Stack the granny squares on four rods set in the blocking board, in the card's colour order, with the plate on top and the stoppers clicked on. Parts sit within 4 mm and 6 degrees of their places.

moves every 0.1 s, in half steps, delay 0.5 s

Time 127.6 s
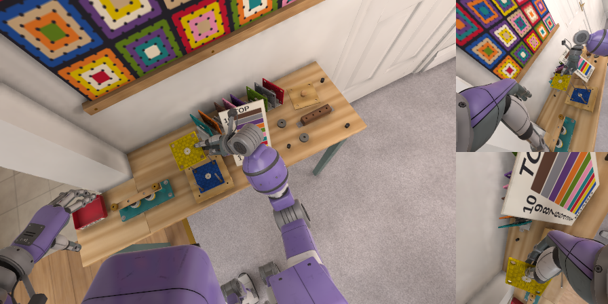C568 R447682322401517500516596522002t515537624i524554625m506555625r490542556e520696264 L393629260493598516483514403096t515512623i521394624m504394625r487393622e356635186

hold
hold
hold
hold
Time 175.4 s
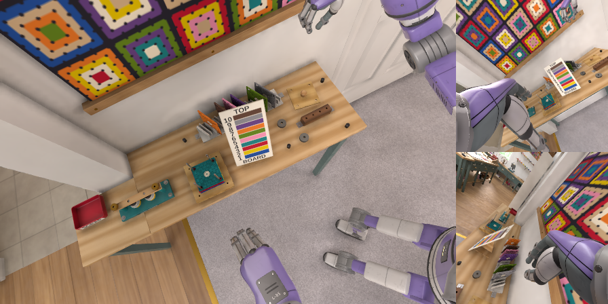C568 R537631387484598507403486481012t515534624i524560626m506560625r490540566e608642368 L498629241484598507550514415096t515512623i521394624m504394625r487393622e517634161

hold
hold
hold
hold
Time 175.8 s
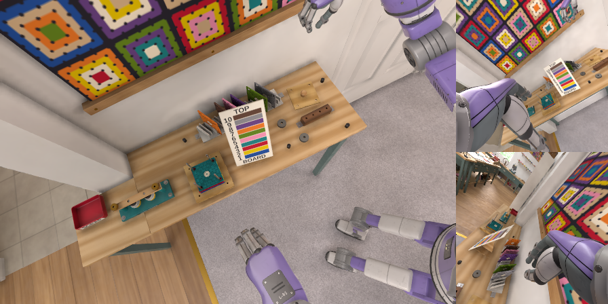C568 R536631388484598507403486480012t515534624i524560626m506560625r490540566e608642369 L498629241484598507551514415096t515512623i521394624m504394625r487393622e519634161

R489512496503498503500
R474526491507494505500
R454544484511490509500
R440556481513488512500
R430566479518486514500
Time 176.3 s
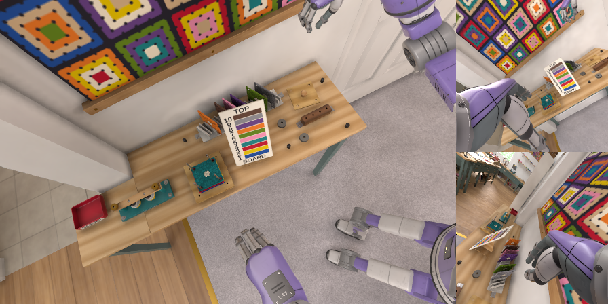C568 R536631388484598507403486480012t515534624i524560626m506560625r490540566e608642369 L498629241484598507551514415096t515512623i521394624m504394625r487393622e519634161

R426570477519486515500
R426568477519486515500
R428570478519484515500
R429570480518482514500
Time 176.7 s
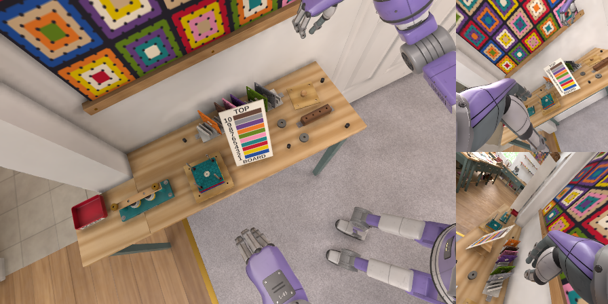C568 R529637386479597512405482474012t515534624i524560626m506560625r490540566e607649368 L498629241484598507551514415096t515512623i521394624m504394625r487393622e519634161

R426572480519480513500
R427568481521480511500
R425572481521478511500
R427570484521476508500
